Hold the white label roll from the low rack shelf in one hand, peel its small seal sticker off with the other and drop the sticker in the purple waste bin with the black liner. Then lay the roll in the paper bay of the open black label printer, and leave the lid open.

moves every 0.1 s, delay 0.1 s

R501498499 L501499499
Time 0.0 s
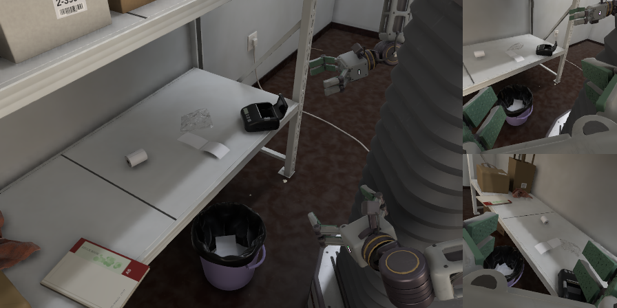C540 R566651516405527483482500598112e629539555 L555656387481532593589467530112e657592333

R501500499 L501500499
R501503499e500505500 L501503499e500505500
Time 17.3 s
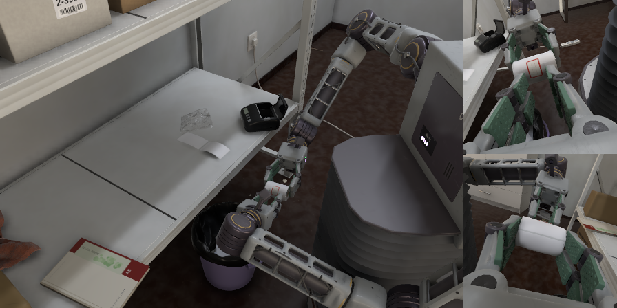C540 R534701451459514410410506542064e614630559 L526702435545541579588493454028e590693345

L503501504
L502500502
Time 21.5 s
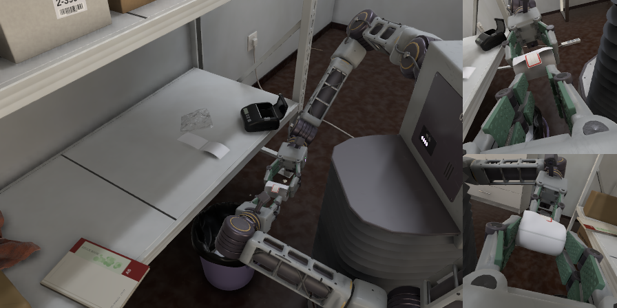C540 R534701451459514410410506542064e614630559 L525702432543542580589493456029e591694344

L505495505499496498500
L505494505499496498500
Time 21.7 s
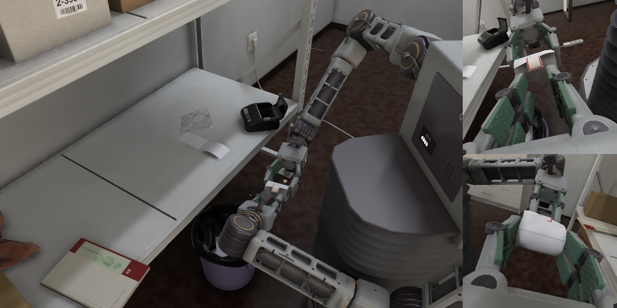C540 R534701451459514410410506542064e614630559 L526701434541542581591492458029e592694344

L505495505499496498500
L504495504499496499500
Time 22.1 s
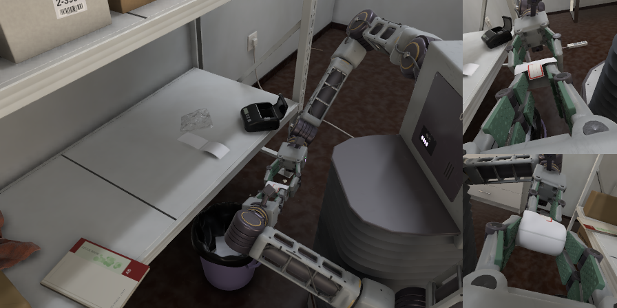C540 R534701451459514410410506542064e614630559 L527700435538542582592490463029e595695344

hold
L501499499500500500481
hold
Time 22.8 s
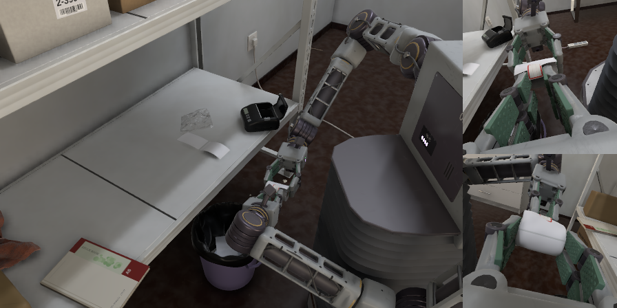C540 R534701451459514410410506542064e614631559 L528700435538542582592489463020e595695344

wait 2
L499498496
L497497493
L496496490
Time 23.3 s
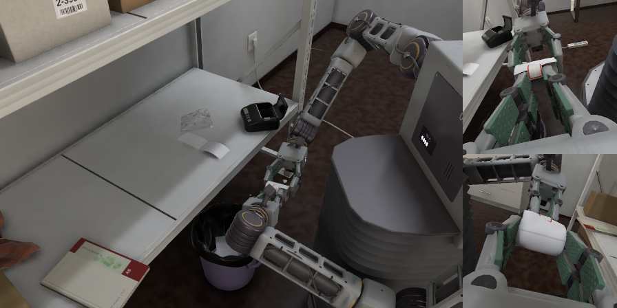C540 R534701451459514410410506542064e614630559 L527699434538542582592489463020e594695344

L496496489
L495496485
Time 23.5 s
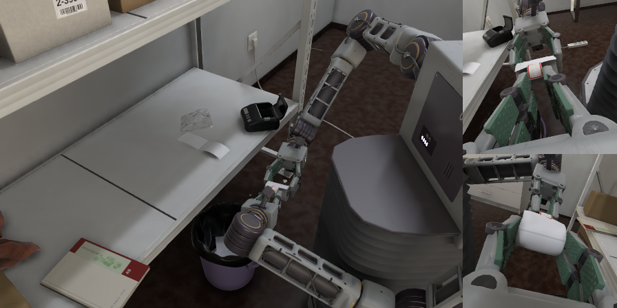C540 R534701451459514410410506542064e614630559 L526699432538542582592489463020e594695343

L494496483
L496496488
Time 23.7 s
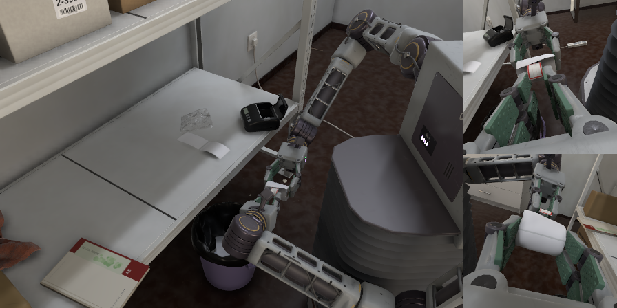C540 R534701451459514410410506542064e614630559 L524698428537542582592490463020e593695341

L499497496
hold
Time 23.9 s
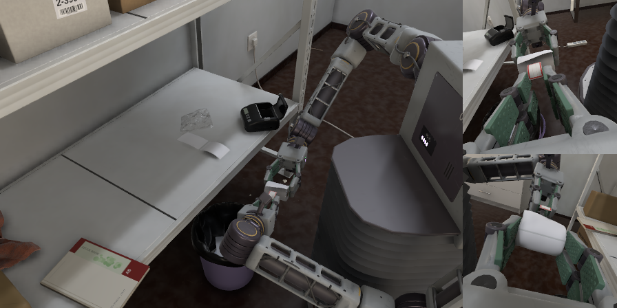C540 R534701451459514410410506542064e614630559 L524698427538542582592489463020e593695341

hold
R500498511502501497500 L494503500499499503500
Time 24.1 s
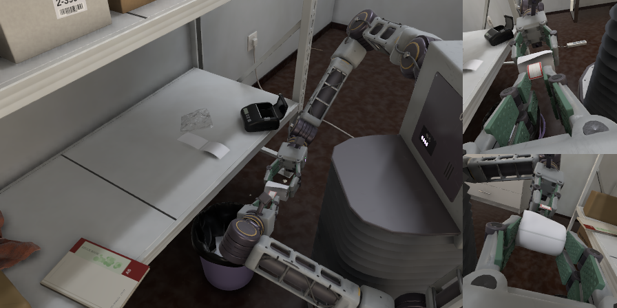C540 R534701451459514410410506542064e614630559 L524698427538542582592489463020e593695341

R499497523505502493500 L487509500498498507500
R497495536508502489500 L482516504496496511500
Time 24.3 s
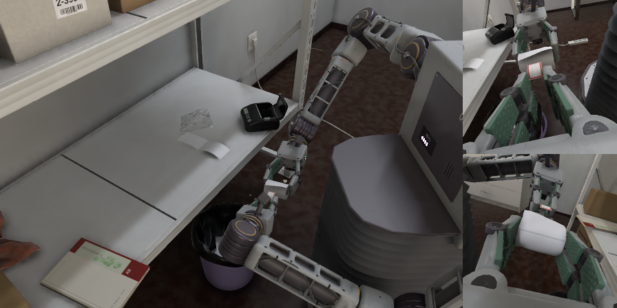C540 R534701455458519411411509544064e616626559 L521700428535545582593493464020e592694340

R496495544510503487500 L480522510495495514500
R496495549511505486500 L480526514494495516500
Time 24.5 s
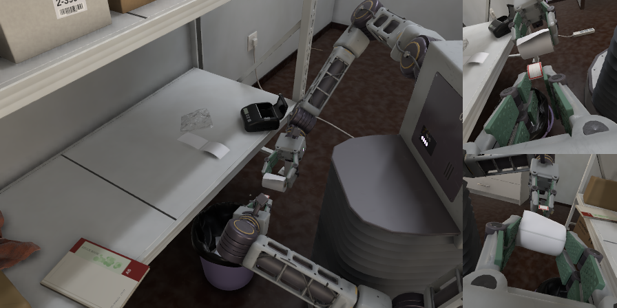C540 R533700465459529414413515547064e618617560 L517705429528551581595501467020e591694341

R497494548511506485500 L480527515493495517500
R497494548511506485500 L481527515493496517500
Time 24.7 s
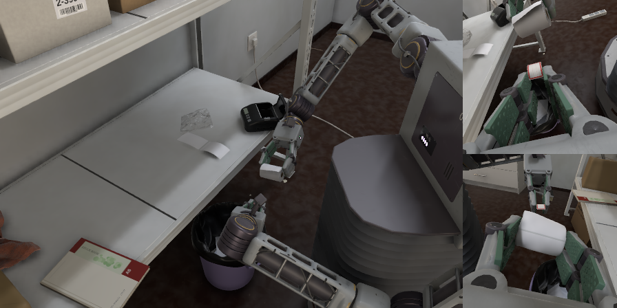C540 R533699475459541418417520552064e620608560 L513711433519558579595510470020e591694341

R497494548512506486500 L483526515493497517500
R498494549512507486500 L485527516493498517500
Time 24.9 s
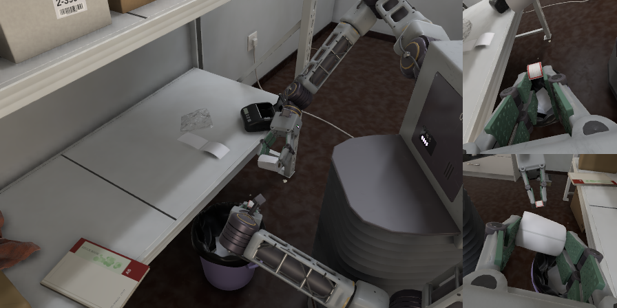C540 R532699485460551424421524557064e622599559 L509717436510563577593520471020e590693342

R499494548511508486500 L485527517492498517500
R499494549511508487500 L486527517492499516500
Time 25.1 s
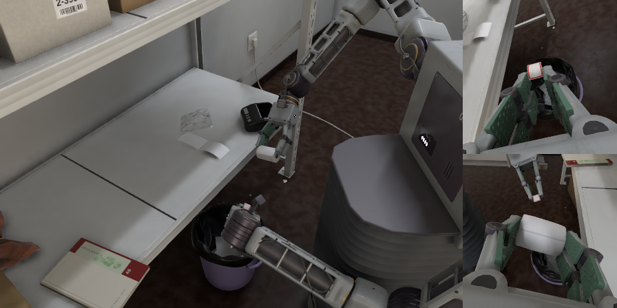C540 R532698495462561431427527563064e622591557 L506723440502568573591529470020e590693344

R499494550511509487500 L487527517492500516500
R500494550512509487500 L489528517492500516500
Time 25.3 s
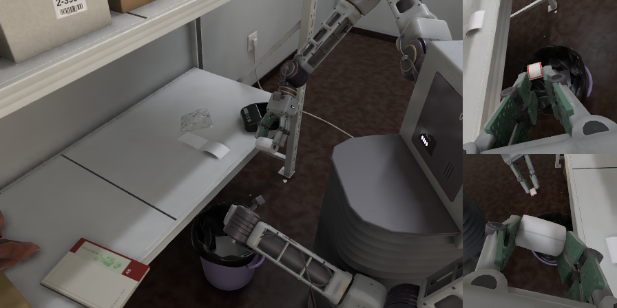C540 R531697506464570438434528570064e620583555 L503729443494572569587537468020e589693346

R501494550512510488500e483463482 L490528518491500517500
R502494550512510489500 L491528518491501516500e490494505
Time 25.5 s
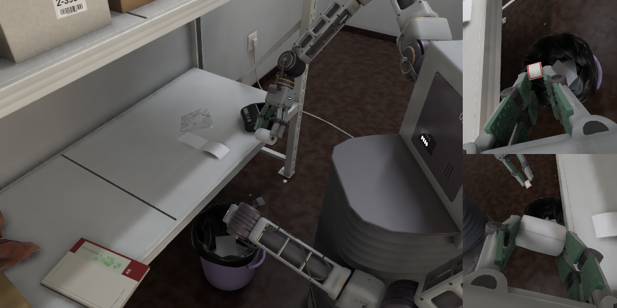C540 R532696517467578447442528577064e617575551 L500735447486575565582545465020e589693348

R502494551512511489500 L492529519491502516500e485492504
R502495551512511489500 L494531517491503515500e484491504
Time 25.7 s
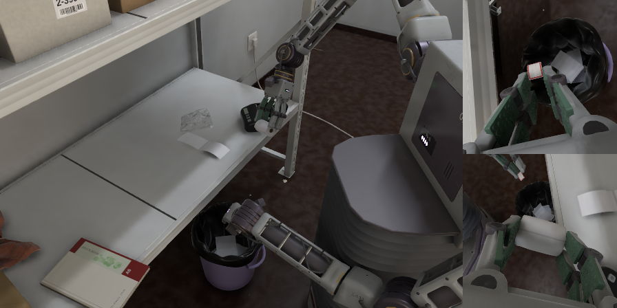C540 R532695528470585456450525583064e613568547 L498741451478577560576552461020e586691349

R503495552513511490500 L496531517492503514500e485491507
R504496553513512491500 L497527512494502511500e489492508
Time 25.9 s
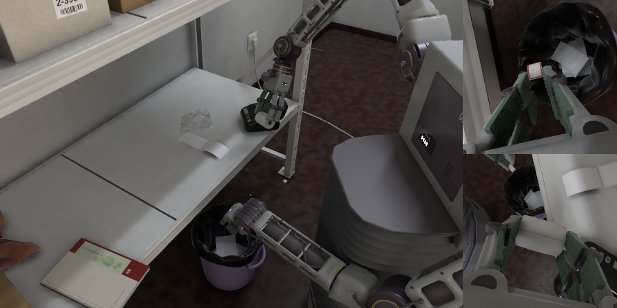C540 R532695539474590466459521589064e609563543 L497748455472578555569556455020e582689350

R505498552513512491500 L500521507496502507500e492494507
R506500552513512492500 L501512503e495496504
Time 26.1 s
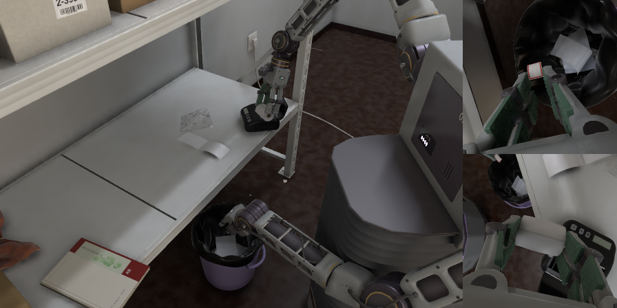C540 R533695550477595477469516594064e604560539 L497753456468578553566559453020e581688352

R506503550512512493500 L500503501500500501540
R505507540510510495500
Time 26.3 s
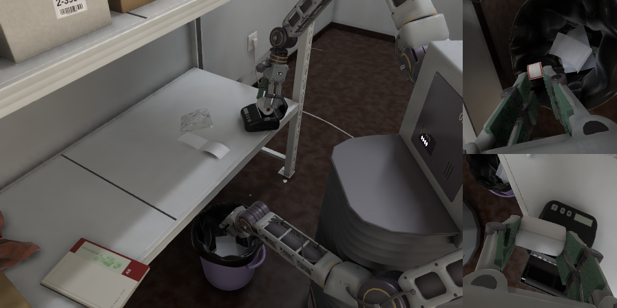C540 R534696561481597487478509597064e598559536 L497755456468578553565559452022e580687352

R504511526507507497500
R503508512
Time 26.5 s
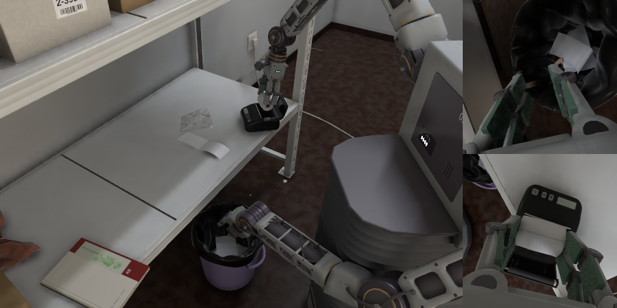C540 R535699567483598493484504599064e595561535 L497755456468578553565559453060e581688352

hold
R501497499501500500500
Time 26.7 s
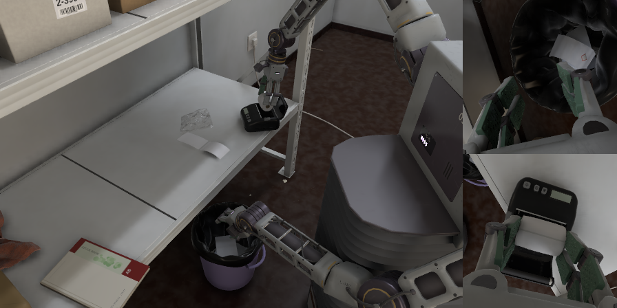C540 R535699568483598494484504599064e594561536 L497755457468578553565559453060e581688352

hold
R501498499
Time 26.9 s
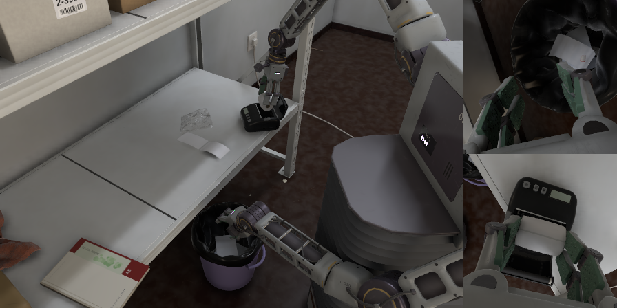C540 R535699568483598494484503599064e594561535 L497755456468578553565559453060e581688352

hold
hold
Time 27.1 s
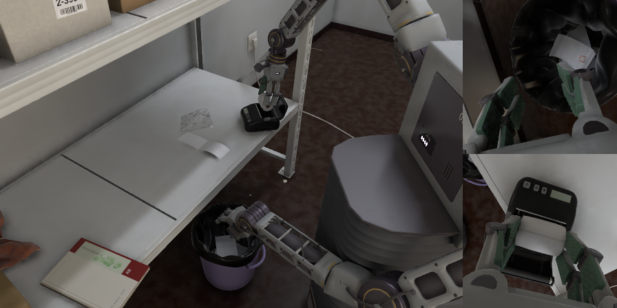C540 R535699568483598494484503599064e594561535 L497755456468578553565559453060e581688352

R500498499
R499499499
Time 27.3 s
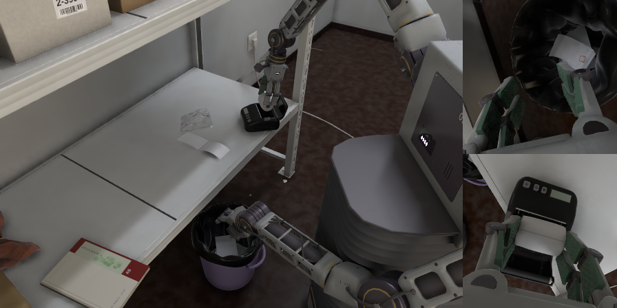C540 R535699568483598494484503599064e594561535 L497755456468578553565559453060e581688352

hold
hold
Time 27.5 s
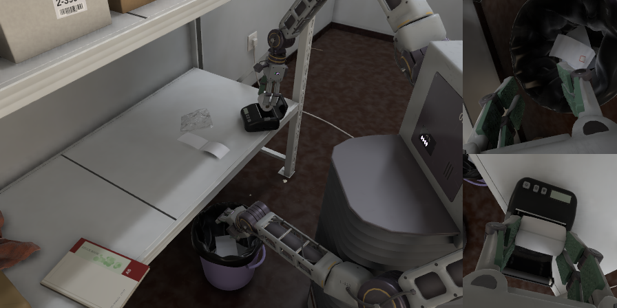C540 R535700568483598494484503599064e593561535 L497755456468578553565559453060e581688352

hold
R502507498
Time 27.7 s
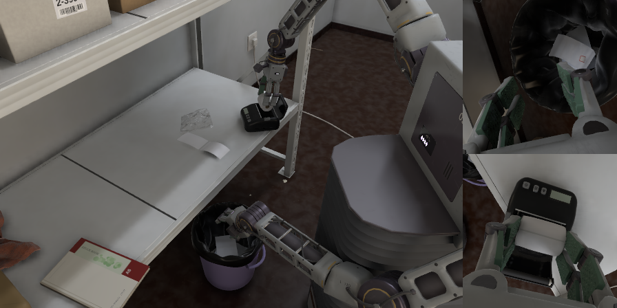C540 R535700568483598494484503599064e593561535 L497755456468578553565559453060e581688352

R502517497
R502523497
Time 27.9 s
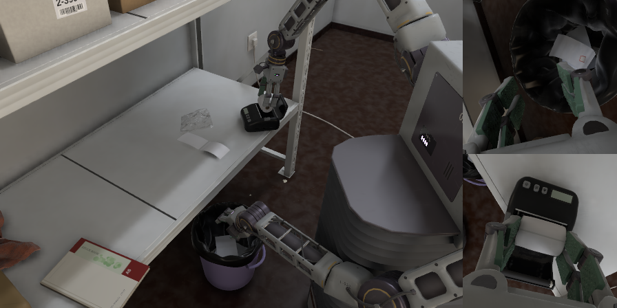C540 R535705567484598494484503599064e592564537 L497755456468578553565559453060e581688352

R502523498
R502520498
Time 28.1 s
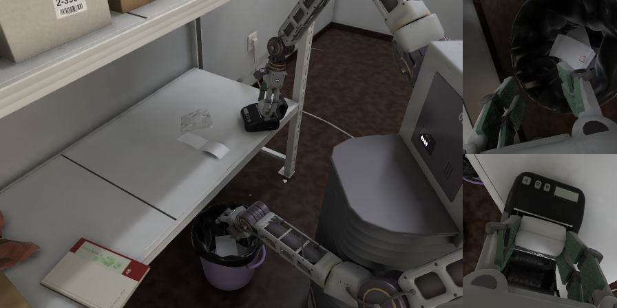C540 R535709567484598494484503599064e591567539 L497755456468578553565559453060e581688352

R501515499
R501510499
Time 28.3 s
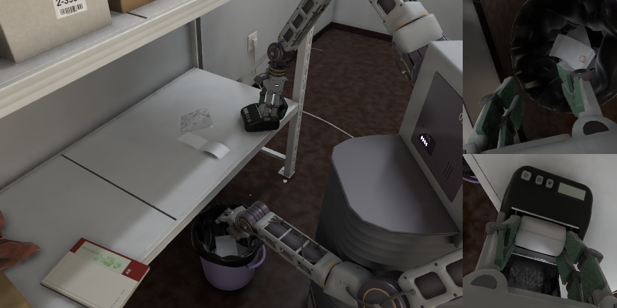C540 R536713567484598494484503599064e590570540 L497755457468578553565559453060e581688352

R501506499
R501503499
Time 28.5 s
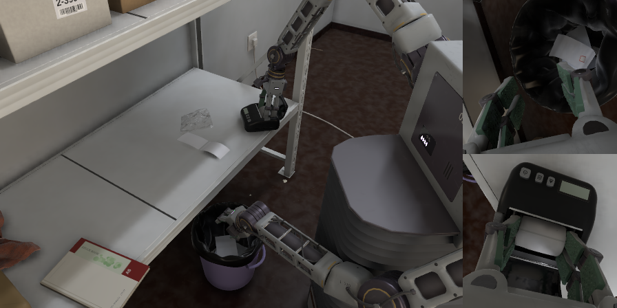C540 R536714567483598494484503599064e589571541 L497755456468578553565559453060e581688352

R501501499
hold
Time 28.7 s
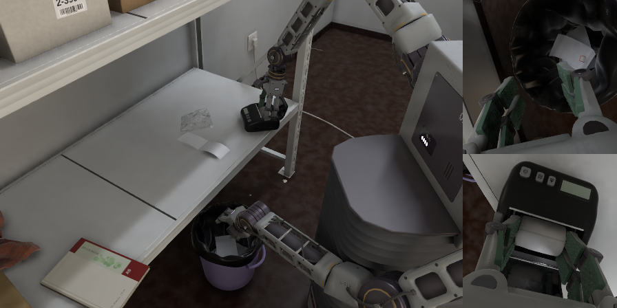C540 R536714566484599495484502599064e589571540 L497755456468578553565559453060e581688352

hold
R501501500499500500510 L506495492500501500510
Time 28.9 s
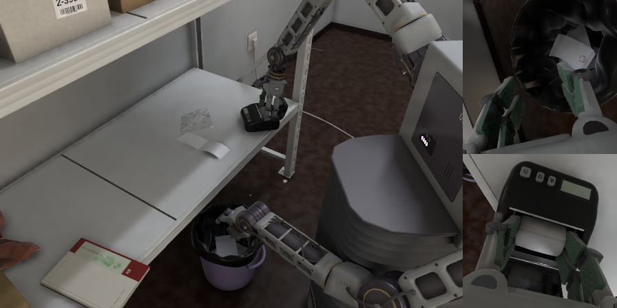C540 R536714566484599495484502599064e589571540 L497755456468578553565559453060e581688352

R501499500499500500506 L512492483501502500500
R501492499 L518489471501503499500
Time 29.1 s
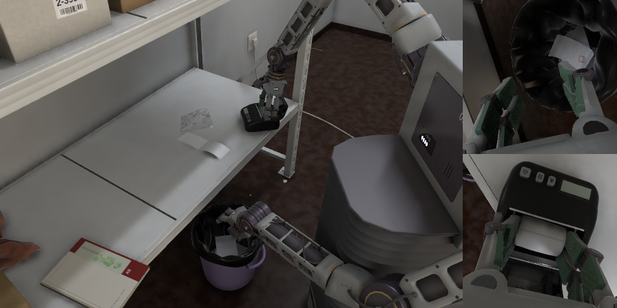C540 R536715567484599495484503599069e589571540 L499753453469578554565559452070e582689347

R501483499 L523485465502504499500
R500475499 L526483461502504498500e515503452
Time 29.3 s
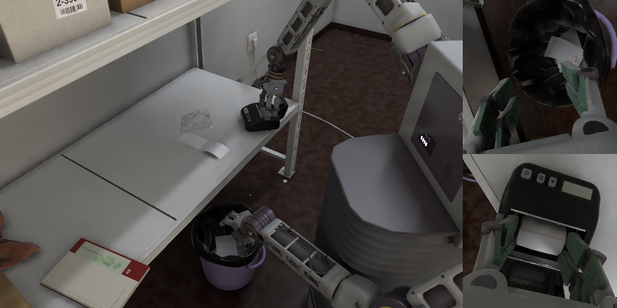C540 R536712566484598494484504599070e590570540 L504751446470578556564559451070e586691338

R501472500 L525485462502504498500
R500473500e503484490 L520488470501503499500
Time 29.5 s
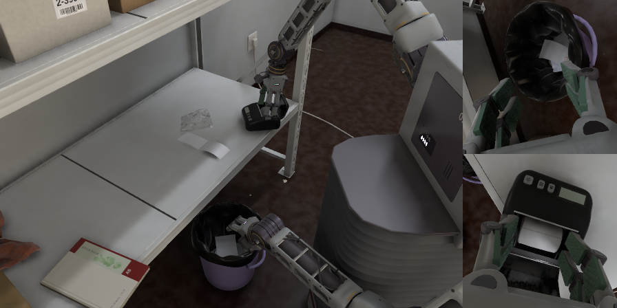C540 R536707566483598494484503599070e592566538 L509747438473577557563559450070e589691328

R501474499500500501500e505485490 L515492479501503499500
R501468497499500504500 L508494490
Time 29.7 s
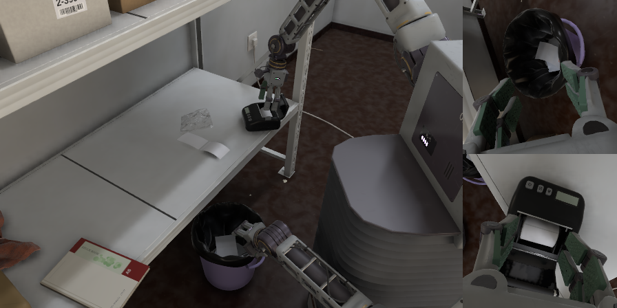C540 R536702566483598494484503599070e593562536 L512746434474577558563559449070e591691323

R503463494498500507500
R504465491497499509500e534482499 L501498500
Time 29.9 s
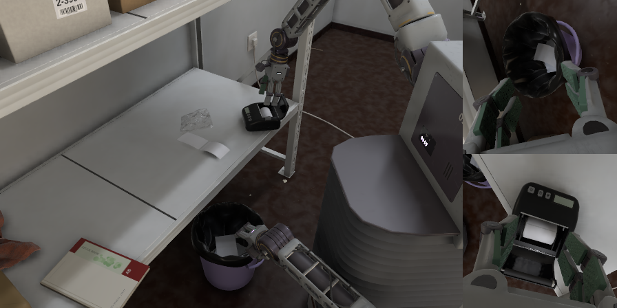C540 R536692565476597492484504599070e600558535 L513745433475577559562559449070e591691322

R504471489497498511500e537488502
R504474487497498512525e540493504
